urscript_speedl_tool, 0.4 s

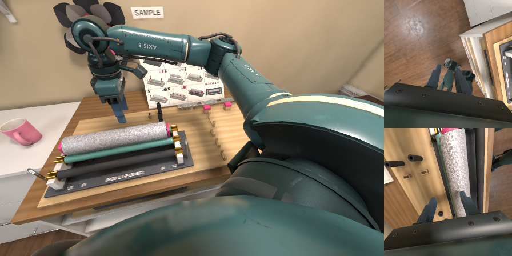R -219 276 345, -5 100 -2, 24 -1 -97, 56. L -447 244 -102, 0 100 0, 42 0 91, 32. Base. Head -45 45. Camera 1295, 0 71 71, 100 0 0

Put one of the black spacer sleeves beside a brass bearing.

speedl(in_tool([0.157, -0.211, 0.011, 0.01, -0.22, -0.02]), a=5) # right
rq_move(186) # right
speedl(in_tool([0.000, 0.000, 0.000, 0.00, 0.00, 0.00]), a=5) # left
rq_move(180) # left
set_base([0.000, 0.000, 0.000])
set_head([0.00, 0.00])
